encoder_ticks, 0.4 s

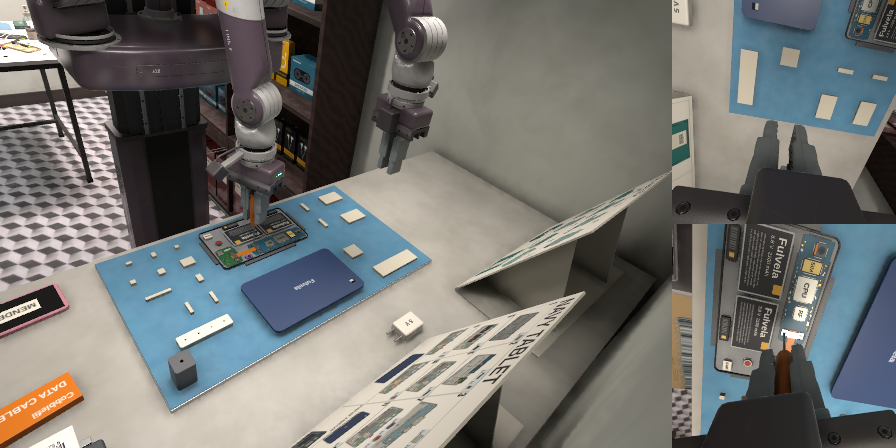R joints -28 38 39 90 1 13 -87, 386 -14 94, 0 0 -100, 92 40 0, 16. L joints 0 28 38 71 -1 43 -90, 514 201 217, 0 0 -100, -100 1 0, 14. Torso joints 872. Base. Camera 932 -361 578, -55 58 -60, 64 75 14
1733,2478,2488,3070,2061,2193,1059,16,2051,2367,2478,2857,2039,2532,1021,14,872,0,0,2048

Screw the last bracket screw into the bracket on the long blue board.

1734,2485,2486,3062,2051,2201,1701,9,2051,2367,2478,2857,2039,2532,1021,14,872,0,0,2048
